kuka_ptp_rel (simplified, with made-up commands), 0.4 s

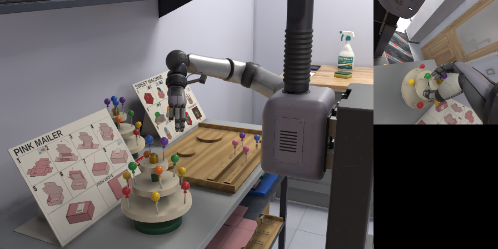R joints 95 47 103 106 -52 -81 -55, 395 -26 270, 4 4 -100, -45 90 2, 37, tips 13 14 105, 20 64 105, 5 64 105, -8 34 55. Torso joints 825. Base. Camera -163 1025 676, 43 -84 -32, -90 -44 -3

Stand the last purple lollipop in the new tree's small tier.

PTP_REL {A1 -3.58, A2 21.58, A3 -0.27, A4 8.75, A5 -2.79, A6 4.01, A7 2.51}
GRIP(37.5)
SET_torso({t1 1.1})
